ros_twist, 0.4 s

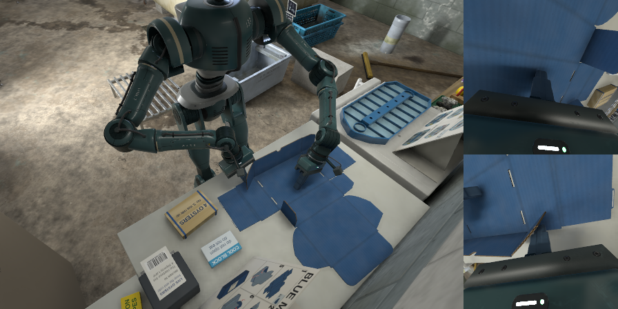R 430 -166 39, 26 26 -93, -8 -95 -29, 0. L 558 -17 16, 6 -44 -90, -5 -90 44, 0. Base. Camera 803 -549 802, -49 41 -77, 60 80 4

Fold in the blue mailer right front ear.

right_twist: {linear: {x: 0.063, y: 0.078, z: 0.029}, angular: {x: -0.05, y: 0.20, z: 0.06}}
right_gripper: {position: 0.000}
left_twist: {linear: {x: 0.000, y: 0.000, z: 0.000}, angular: {x: 0.00, y: 0.00, z: 0.00}}
left_gripper: {position: 0.000}
cmd_vel: {linear: {x: 0.000, y: 0.000}, angular: {z: 0.000}}
